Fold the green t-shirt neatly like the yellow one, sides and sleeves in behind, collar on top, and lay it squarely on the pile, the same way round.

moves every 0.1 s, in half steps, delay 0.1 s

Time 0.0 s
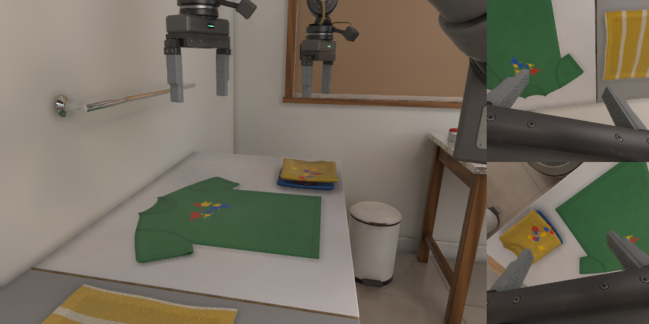C516 R550523477500600500444500417110e609423494 L486517407500600500444500417110e518441354

hold
B500500504
B502500515
B503500531
R498500496 L498500496 B505500547
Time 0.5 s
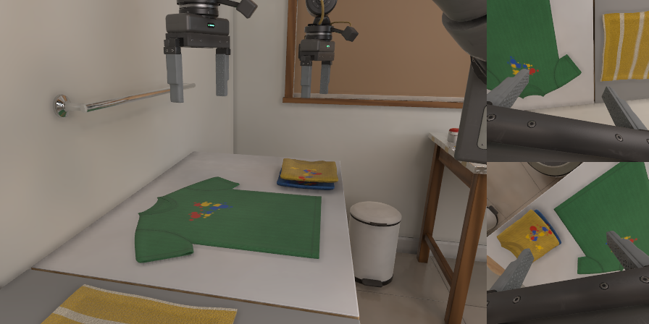C516 R549523475500600500447500415110e607423494 L486517404500600500447500415110e519441353

L498502494 B506500559
L500500494 B507500568
B508501574
L502498498 B508501576
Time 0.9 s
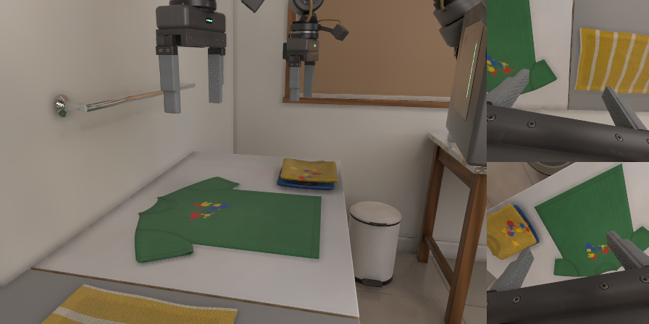C516 R535523455500600500465500406110e588423486 L488517372500600500465500406110e532441328

B508501573
B507500567
B506500559
B505500548
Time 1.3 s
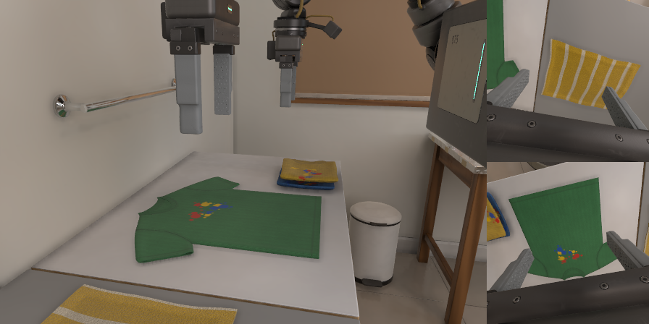C516 R526523434500600500484500401110e572423474 L497517343500600500484500401110e548441309

L500498504 B504500534
B502500518
R500500504 L498500506
L500500506
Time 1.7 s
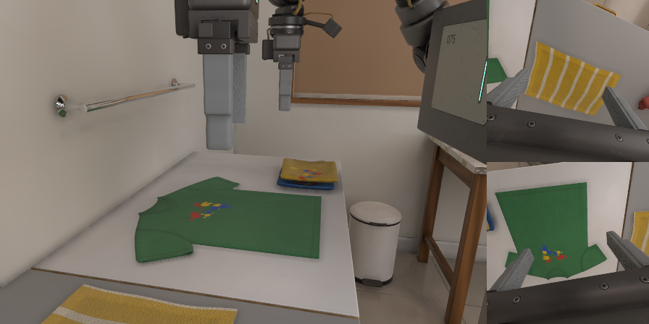C516 R524523427500600500490500400110e567423470 L501518334500600500490500400110e554441304

hold
R500500502
R500500500
hold
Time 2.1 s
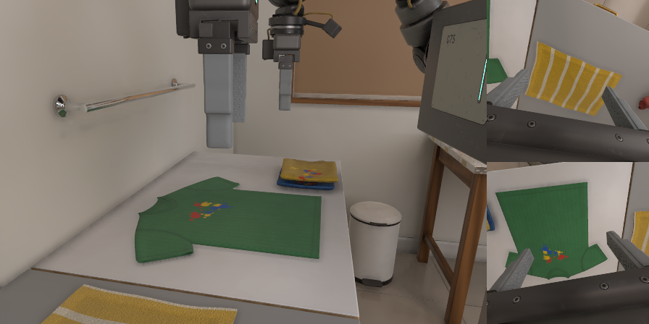C516 R524523427500600500490500400110e568423470 L500517335500600500490500400110e554441304

hold
R500502502500502500500 L500500502500502500500
R500516500500516502500 L502500502500516502500
R498532500500530506495 L502502504500530502495
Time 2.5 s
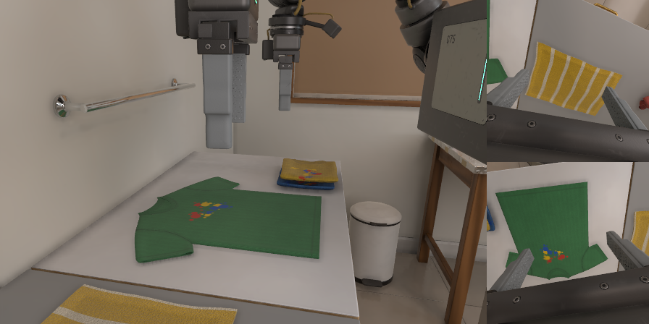C516 R524523427500600500489500401110e568423470 L500517335500600500489500401110e554441304

R494542502500538506500 L504504506500538502500
R490542502500538506493e470526504 L504508510500540502493
R488544504500540506500e462534510 L506512514500540504500
R486544504500540508500e458540514 L508514518500540504497
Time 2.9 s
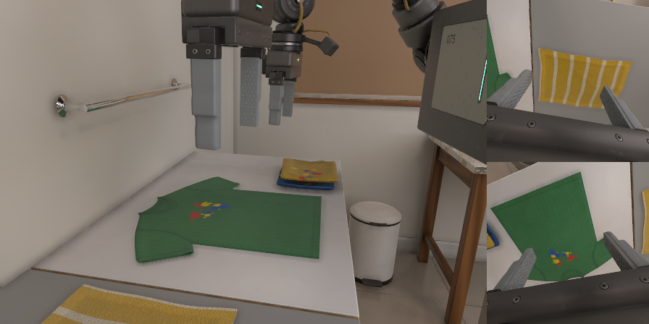C516 R523531428496600501465499406102e563426471 L501519337498600500464500407103e554441303

R482542506500540508500e462538510 L512516522500538504500
R478540506500538508495 L514518524500538502500
R476540506498538508500 L514522528500540502500
R472542506498540508500e470538504 L516526530500540502495
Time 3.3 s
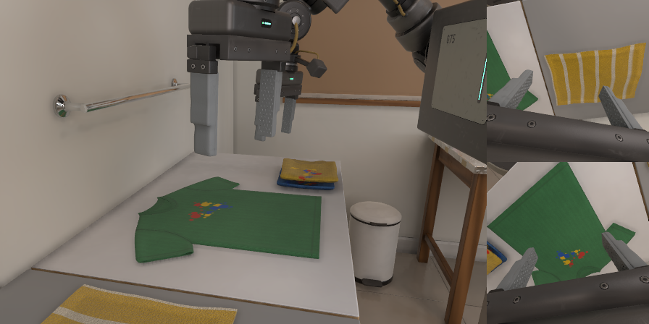C516 R519540429491600502441497419097e556434472 L503522341496600501441498419100e554441303

R468542508496540508500e468540506 L518528536500540504500
R466540510496540508495e470540504 L518530538498538504500
R464538510496538508500e468544508 L520532542498540504500
R462538510496538510500e466552512 L522534544498540504495
